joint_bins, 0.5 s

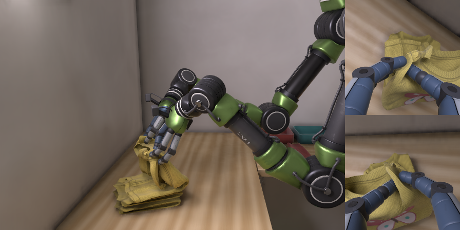R joints -20 29 91 49 -83 91, 663 104 167, 48 35 -81, 34 -92 -19, 14, tips 0 -13 145, 12 3 146, -12 33 146. L joints 5 7 127 30 -82 119, 589 223 167, 51 13 -85, 52 -83 19, 10, tips 0 13 144, 12 -3 146, -12 -26 147. Torso joints 540. Base. Camera 283 991 467, 31 -92 -23, -95 -31 -3

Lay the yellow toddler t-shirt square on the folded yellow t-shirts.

126 148 76 132 138 115 0 128 128 128 128 128 128 128 128 128 142 149 85 150 117 126 13 128 128 128 128 128 128 128 128 128 128 128 128 128
